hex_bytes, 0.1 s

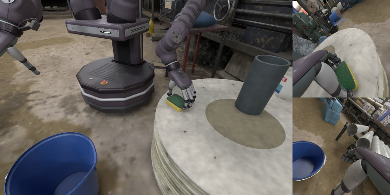R -448 244 449, 0 100 0, -47 0 -88, 114, tips 15 -24 137, 21 109 141, 4 109 141, -13 110 136, -28 111 118. L 142 411 538, 4 100 -4, -59 6 81, 75, tips 15 3 140, 21 -87 141, 4 -86 140, -13 -83 136, -28 -83 120. Camera 747, 0 58 81, 100 0 0

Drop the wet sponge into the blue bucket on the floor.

80180080080080080000080080080080080080080080080080080080080080080082E8967E480080080079E800800800800800800800800800800800800800800800
